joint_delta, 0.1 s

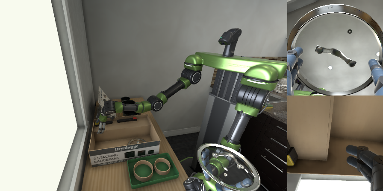R joints 3 54 48 -40 -83 -86, 826 -327 133, 34 -1 -94, 2 100 -1, 106, tips 0 -95 134, 12 28 146, -12 28 147. L joints 10 10 87 -140 -84 85, 514 370 365, 0 0 100, -17 99 0, 122, tips 0 72 147, 12 -67 149, -12 -68 149. Torso joints 557. Base. Camera 923 515 768, -44 -80 -40, -88 47 3

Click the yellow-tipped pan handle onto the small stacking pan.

R490509481501500514498t500502503i500500500m500500500 L500500502500502499504t500527484i500477489m500477489 B500500500
